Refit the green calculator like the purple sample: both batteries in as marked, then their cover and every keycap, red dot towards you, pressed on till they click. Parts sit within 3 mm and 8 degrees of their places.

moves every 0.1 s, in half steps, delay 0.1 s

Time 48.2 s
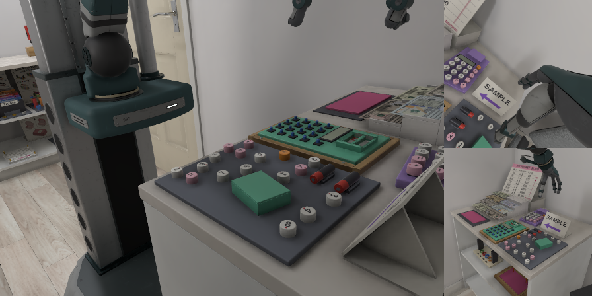C524 R533504347499600499567500426096t515488623i521606624m504606625e452446433

hold
Rm500498500
Ri498500500m500481499
Ri496500500m500456485
Ri495500500m501444462
Rm502457456
Ri498500500m502481467
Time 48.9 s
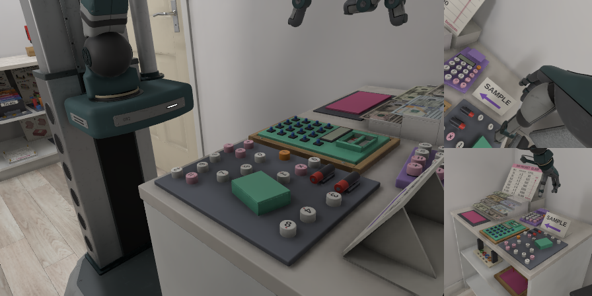C524 R533504347499600499567500426073t515488623i517605624m505548593e452446433

Rm501495486
Rm501498493
Rt500501500i499499500m500500495
R501514503t500511501i499489501
R505538509502500501500t500514501
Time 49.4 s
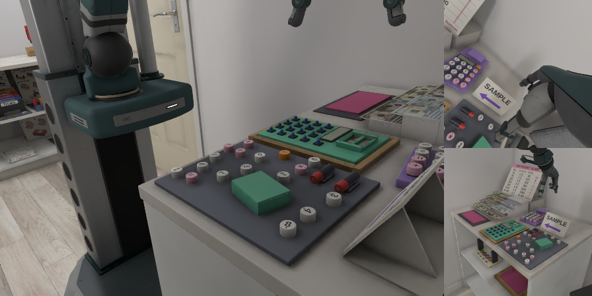C524 R533505347499600499567500426067t515491624i515602625m506544575e452446433

R508572517505500502500t500514499i500485496
R512602523507500503500t500512493i500487489
R514622528509500504500t500513486i501486483
R514628531509500504500t500511484i501489486
R514626528507500503500t501511488i501490493
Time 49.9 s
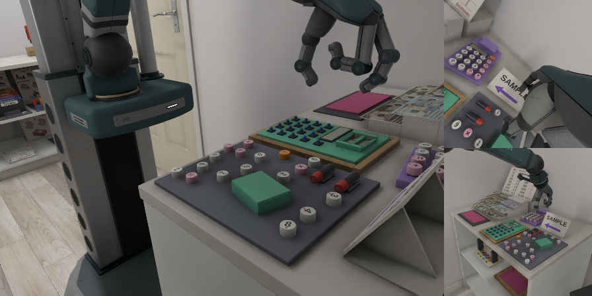C524 R535531354496600506567507426032t516513612i516578609m506544574e457449430

R512620523505500502500t501512494i501490498
R508602517504500502500i501488500
R505578509502500501500t501510499i501489500
R501546503t501507500i501495500
R500520500i501496500
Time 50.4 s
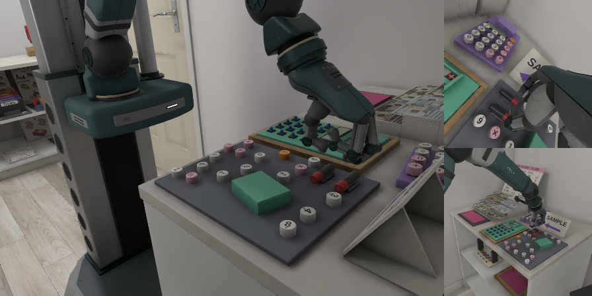C524 R537554357495599509567510427010t517528606i518563608m506544574e464455425

Ri500499500
Rt500499498i501493497m500500499
Rt500501500i500499500m500500501
Rt500503498i500496498m500499500
Rt500500501i499503501m500500501
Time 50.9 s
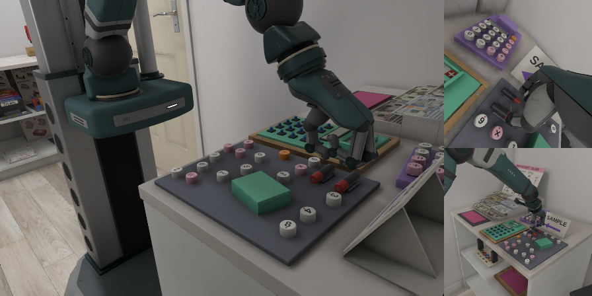C524 R537555357495599509567510427006t517531606i518560607m506544574e464455425

R507504499t500501500i500499500
R520514496i499502501
R525522494i500501501
R522524495501500498500
R514524498
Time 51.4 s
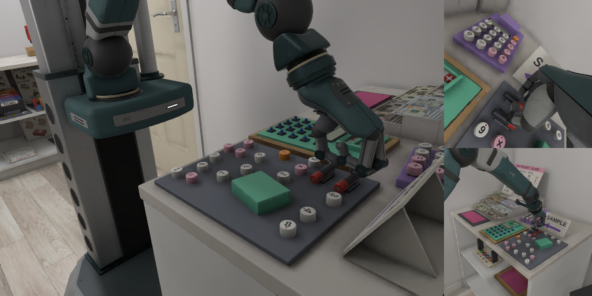C524 R541559356495599510567510427005t517532606i518561608m506544574e467458422

R506524501
R502518501
hold
hold
Rt500504500i500496500
hold
